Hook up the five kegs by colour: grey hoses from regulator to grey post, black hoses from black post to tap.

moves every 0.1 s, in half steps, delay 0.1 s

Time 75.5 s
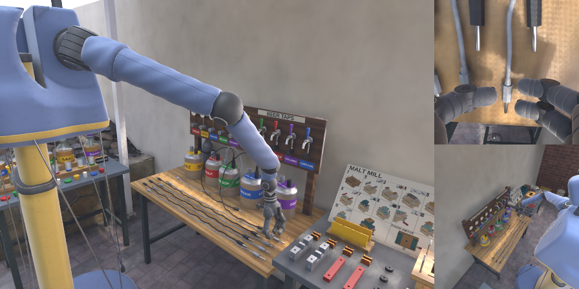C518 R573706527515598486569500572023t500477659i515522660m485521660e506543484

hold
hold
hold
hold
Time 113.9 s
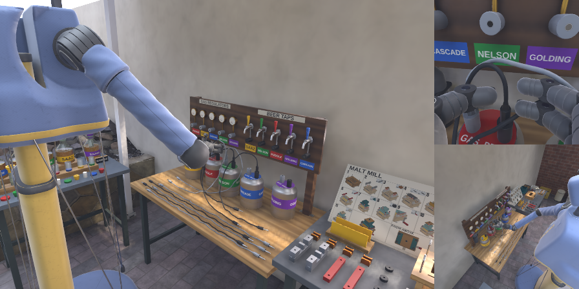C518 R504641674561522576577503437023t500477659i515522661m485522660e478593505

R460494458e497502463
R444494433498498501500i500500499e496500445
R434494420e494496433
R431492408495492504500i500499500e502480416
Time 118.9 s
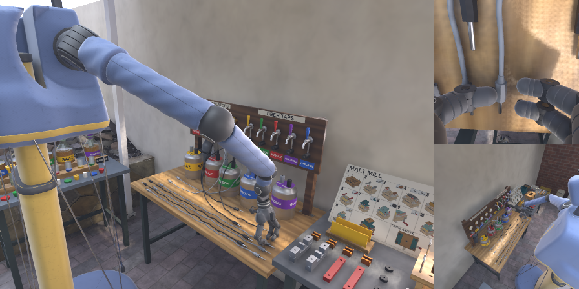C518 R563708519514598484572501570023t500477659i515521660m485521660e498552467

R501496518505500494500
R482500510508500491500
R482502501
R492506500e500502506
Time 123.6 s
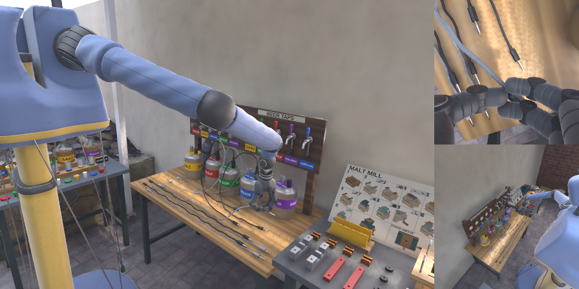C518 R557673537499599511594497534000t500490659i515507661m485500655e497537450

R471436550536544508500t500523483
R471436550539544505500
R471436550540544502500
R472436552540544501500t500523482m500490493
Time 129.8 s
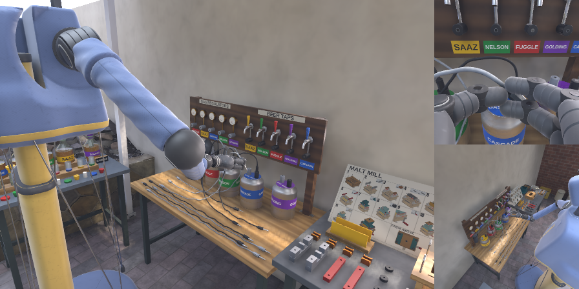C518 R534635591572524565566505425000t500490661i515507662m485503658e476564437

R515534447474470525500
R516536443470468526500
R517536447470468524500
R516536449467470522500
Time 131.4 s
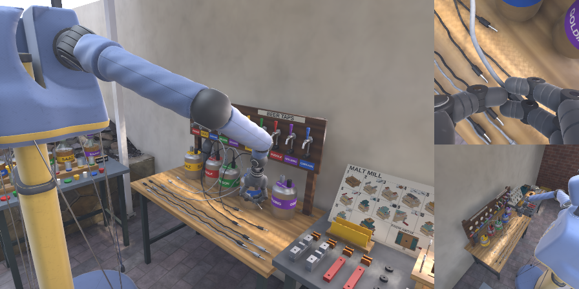C518 R548672548498596527600502500000t500490660i515507662m485502658e495535445

R511538455460470493500t500509494i500490494m500498499e529518577
R511542455462470493500e527516575
R511552455464470490500t500510493i500489494
R512564457466472489500
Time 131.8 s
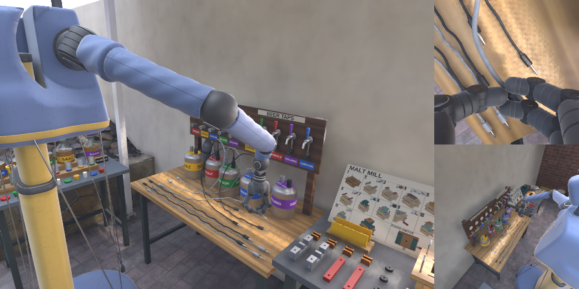C518 R551682536499600499597502523000t500490660i515507662m485502658e501538459

R510576464472478492500t500511492m500497498
R510580476483486493500
R506568484t500512492i500488493
R503550491497498497500
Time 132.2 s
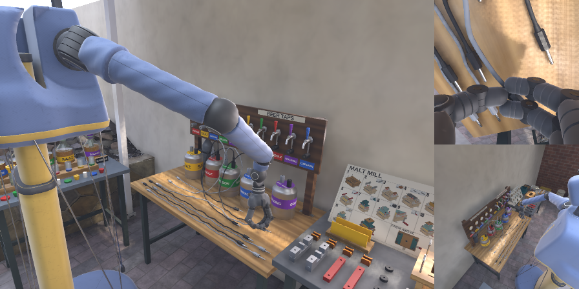C518 R554698528506598481592502538000t500490660i515507662m485502658e502547471

R499526498t500513491i500487492m500496497
hold
R498496501
Rt500514490i500486491m500495497
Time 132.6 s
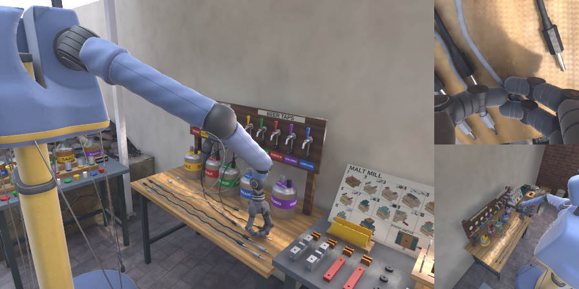C518 R555705527507598480592502539000t500490660i515507662m485502658e501551475

hold
hold
R499496502t500515489i500485491m500494496
R501496502i500484491
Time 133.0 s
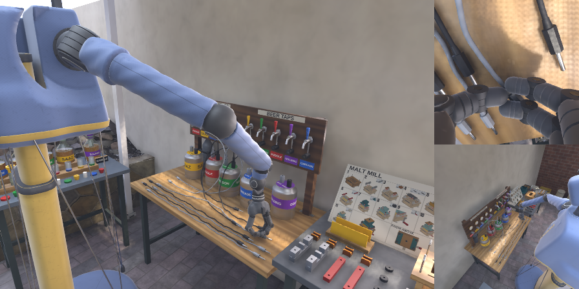C518 R555705527507598480592501539000t500490660i515507662m485501658e501551474

Rt500516488i500484490
Ri500483490m500493496
Rt500517488
Ri500483489m500493495
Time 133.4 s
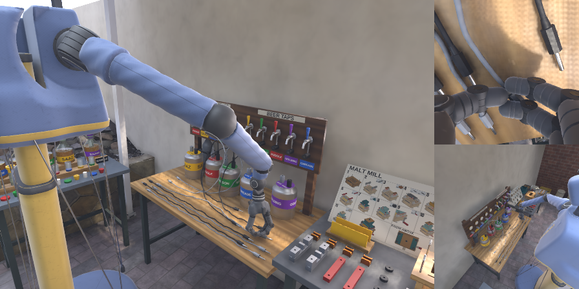C518 R555705527507598480592501539000t500490660i515507662m485501658e501551475

Rt500515489i500485491m500495496
Rt500504494i500497494m500505499
Rt500491500i500510498m500517502
Rt500487499i500514498m500518502
Rt500485501i500515500m500518504
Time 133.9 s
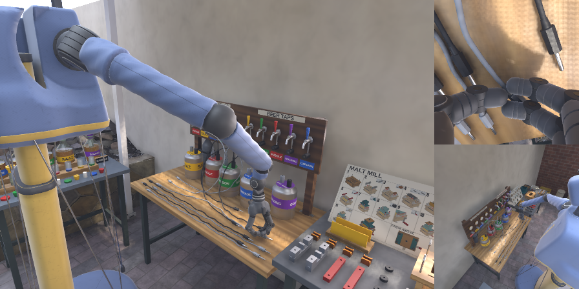C518 R555705527507598480592501539000t500487658i515511660m485509657e501551475

Rt500492500i500512500m500513502
Rm500509502
Rm500507501
Rt500501500m500504501
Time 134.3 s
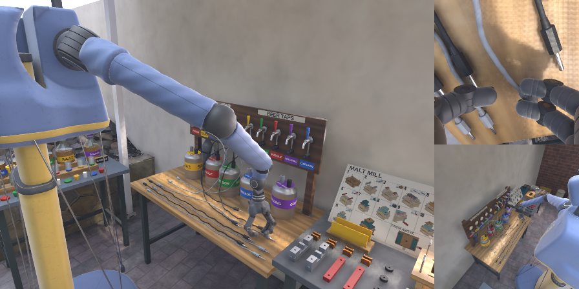C518 R555705527507598480592501539027t500476659i515526660m485524660e501551475

Ri500498499m500502501
Ri500497499
Ri500496499m500500501
Ri500495499m500499501
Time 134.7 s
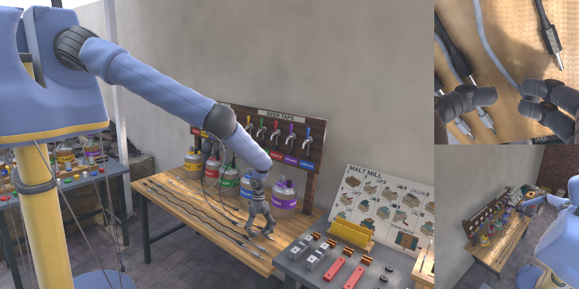C518 R555705527507598480592501539027t500477659i515526660m485525660e501551475

R498490501500498500500i500495499m500498501
R498470501500492500500m500497500e507482496
R498454501500484500500m500497499
R498464499499472498500
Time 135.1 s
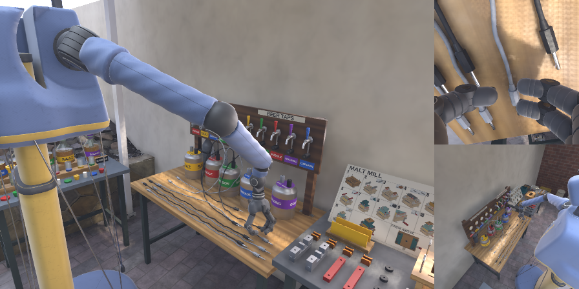C518 R555701527508598480590501543023t500477659i515521660m485523661e501549474

R498484501501458498500
R499492498501452498500i500500501
R501494498501452498500
R500494500503454497500
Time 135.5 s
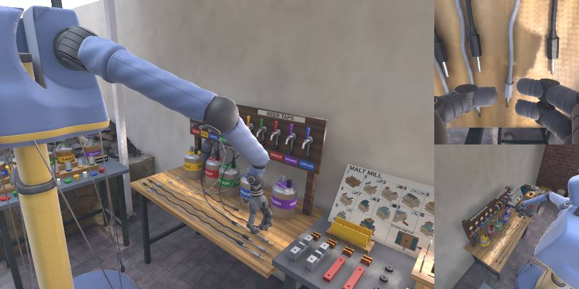C518 R556698527515598485572499569022t500477659i515521660m485522660e502544467

R499494498504454499500e497482476
R500492500504458499500
R500492500502468499500
R498496501502482499500
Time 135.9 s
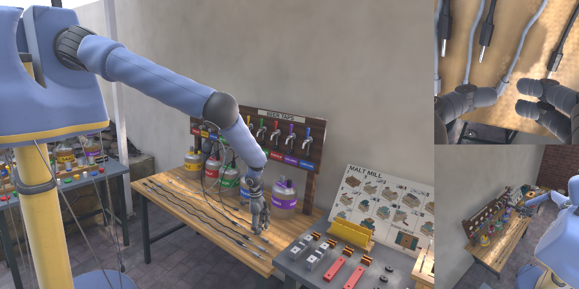C518 R556698527520598492546497589022t500477659i515521660m485522660e501540462

R498496501
R498496499
hold
R498498499499504498500
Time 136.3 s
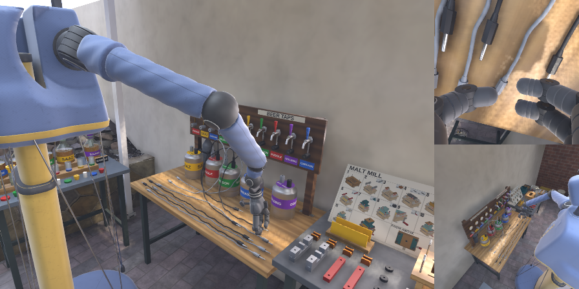C518 R557698527520598494541497591022t500477659i515521660m485522660e501539460

R499504498499514498500
R501510498500522500500
R503514495500526500500
R503514495500528500500e501522525
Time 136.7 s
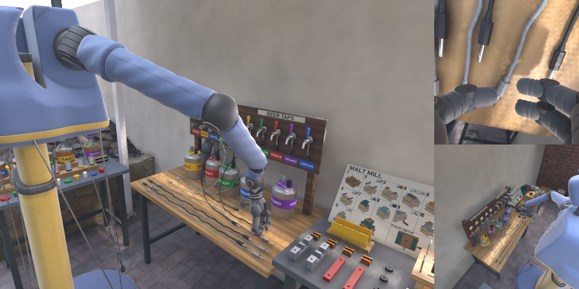C518 R557700527520598492552497585022t500477659i515521660m485522660e501541461

R503512495500528500500e504516528
R505512494500526500500e501520525
R503514495500526500500
R501518496500526500500
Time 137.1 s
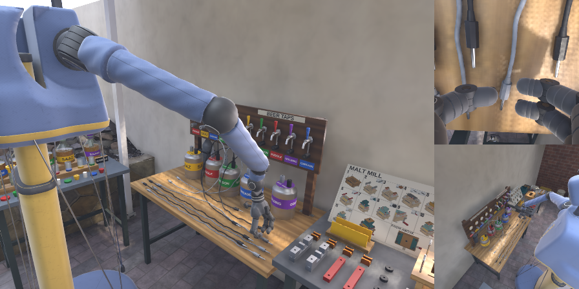C518 R558704525517598488569497573022t500477659i515521660m485522660e501544466

R503524497499518498500
R499530498499508498500
R498518501
hold
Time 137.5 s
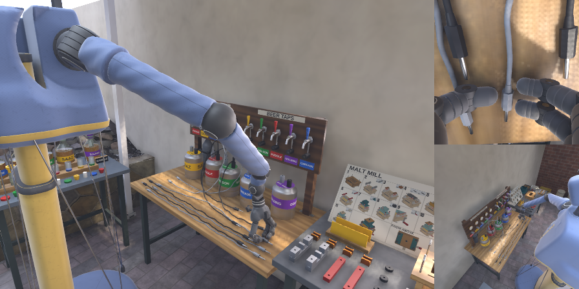C518 R559710525516598486577497564022t500477659i515521660m485522660e500550470

R496498499500500500500i500501500
hold
hold
R496492501
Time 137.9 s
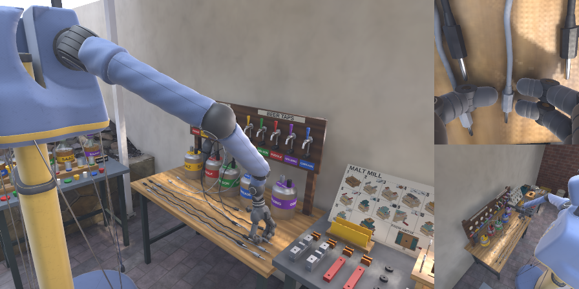C518 R559710525516598486577496564022t500477659i515521660m485522660e500550470

R497490503
R497494503
R497500503502498499500
hold
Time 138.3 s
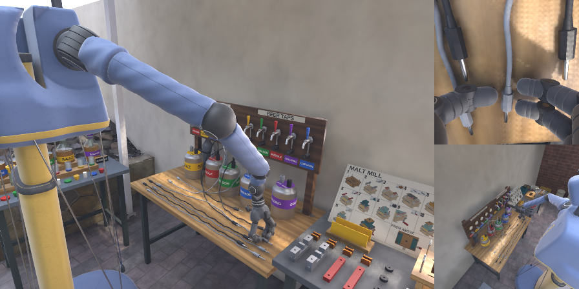C518 R559710525516598486576496564022t500477659i515521660m485522660e500550470

R498498499500500500500
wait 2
Rt500505500i500495501m500495500
R498496501
Ri500495500m500495500
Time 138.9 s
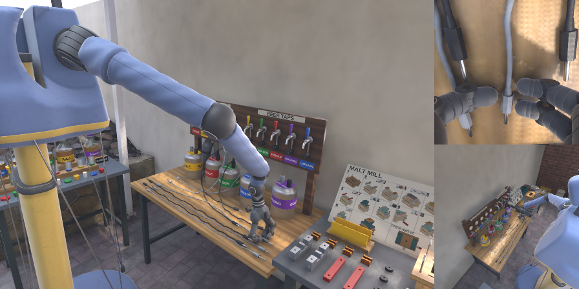C518 R559710525516598487576496565021t500478659i515521660m485521660e500550470

Rt500503500i500495500m500495500
Rt500503500i500495500m500495500
Rt500503500i500495500m500495500
Rt500499500i500495500m500500499
